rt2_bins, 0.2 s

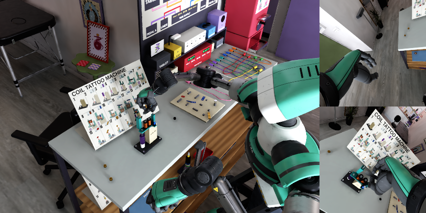R 511 -269 1105, -2 5 -100, 81 -59 -4, 1, tips 17 34 107, 19 57 108, 7 44 64, -10 42 57, -22 41 52. L 470 254 1197, 0 0 -100, -98 18 0, 21, tips 15 -29 124, 24 -65 125, 6 -65 126, -10 -40 66, -21 -40 59. Base. Camera 514 702 1950, -5 -76 -65, -100 6 0

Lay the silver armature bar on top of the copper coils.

0 131 134 121 128 128 107 255 128 128 128 128 128 128 128 128 128 128 128 128 128 128 128 128 128 128 128 128 128 198 128 128 128 128 128 128 128 128 128 128 128 128 128 128 128 128 128 128
